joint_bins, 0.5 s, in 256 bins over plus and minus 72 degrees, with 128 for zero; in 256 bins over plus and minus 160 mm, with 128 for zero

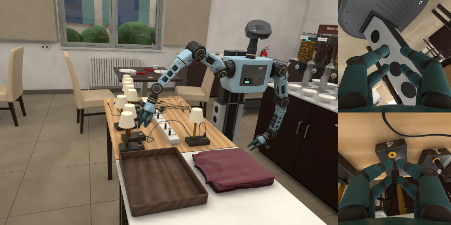R joints -34 129 -66 85 -137 -20 -110, 189 -763 893, 10 -37 -92, 99 1 11, 4, tips 18 -10 131, 19 10 131, -19 11 132, -19 -12 132. L joints -6 33 -98 33 7 51 -146, -26 223 508, -10 -77 -63, 66 -53 53, 17, tips 19 17 131, 19 -17 131, -19 -16 131, -19 17 131. Torso joints 702. Base. Camera 1447 -1061 1465, -88 32 -36, 31 95 7

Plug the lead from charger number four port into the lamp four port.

120 126 137 130 127 135 130 9 128 128 128 128 128 128 128 127 127 128 130 127 128 128 128 128 128 128 128 40 128 128 128 128 128 128 128 128 128 128 128 128 128 128 128 128
